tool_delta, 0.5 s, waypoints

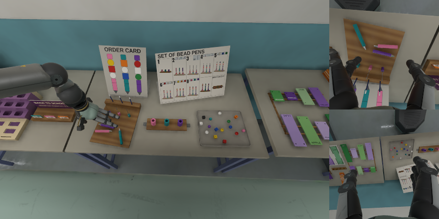R 512 226 252, 0 100 0, -100 0 4, 126, tips 0 -75 145, 23 74 147, 0 74 147, -23 74 147. L -333 637 316, 1 100 1, -100 1 4, 108, tips 0 64 145, 23 -102 130, 0 -62 147, -23 -102 130. Base. Head 2 59. Camera 762, 0 86 52, 100 0 0

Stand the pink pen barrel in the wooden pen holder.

R500500500500500500500 L503507604500500497501t500500500i500498499m500500500r500498499 B500500500
